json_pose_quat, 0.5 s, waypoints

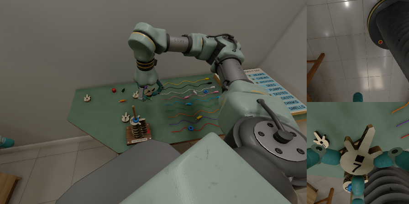R 411 -231 193, -2 1 -100, -100 -9 2, 37, tips 0 -31 134, 24 16 133, -17 10 130. L 348 240 339, 0 0 -100, 0 -100 0, 142, tips 0 82 147, 71 -41 147, -71 -41 147. Base. Head -34 50. Camera 89 -43 598, 53 -36 -77, -56 -83 0
{"right": {"position": [0.411, -0.231, 0.193], "rotation": [0.003, 0.739, -0.673, -0.009], "gripper": 0.037, "thumb": [0.000, -0.031, 0.134], "index": [0.024, 0.016, 0.133], "middle": [-0.017, 0.010, 0.130]}, "left": {"position": [0.348, 0.240, 0.339], "rotation": [0.000, 1.000, 0.001, 0.000], "gripper": 0.142, "thumb": [0.000, 0.082, 0.147], "index": [0.071, -0.041, 0.147], "middle": [-0.071, -0.041, 0.147]}, "base": [0.000, 0.000, 0.000], "head": [-0.599, 0.877]}

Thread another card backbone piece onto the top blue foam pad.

{"right": {"position": [0.388, -0.176, 0.272], "rotation": [0.007, 0.596, -0.803, -0.016], "gripper": 0.022, "thumb": [0.000, -0.025, 0.131], "index": [0.018, 0.007, 0.130]}, "left": {"position": [0.348, 0.241, 0.339]}}
